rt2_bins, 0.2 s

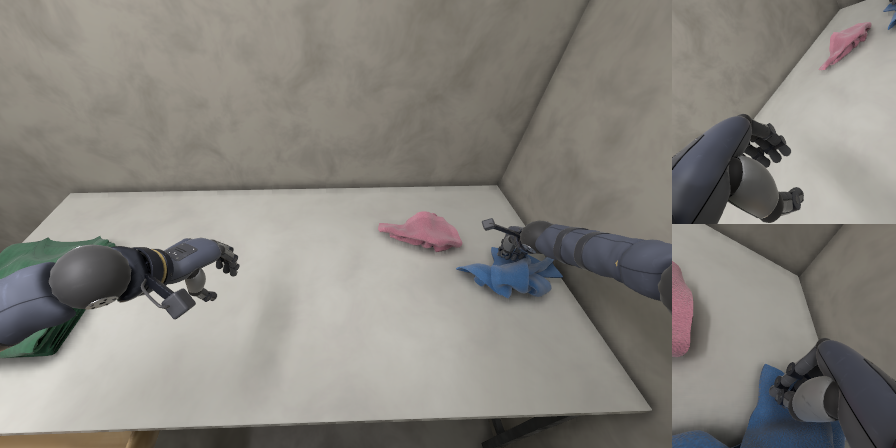R 668 -490 833, 4 -2 -100, 88 -47 4, 0, tips 14 48 123, 23 50 126, 3 45 124, -13 47 122, -27 49 109. L 440 215 1033, 12 -6 -99, -90 42 -13, 39, tips 15 -20 124, 21 -74 125, 4 -74 125, -13 -75 122, -28 -78 109. Base. Head 0 45. Camera 132 0 1494, 71 0 -71, 0 -100 0

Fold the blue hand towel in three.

0 129 127 129 128 130 137 255 126 107 137 130 144 134 127 142 132 127 141 129 126 140 129 128 128 128 128 128 128 150 128 128 128 128 128 128 128 128 128 128 128 128 128 128 128 128 128 128 128 128
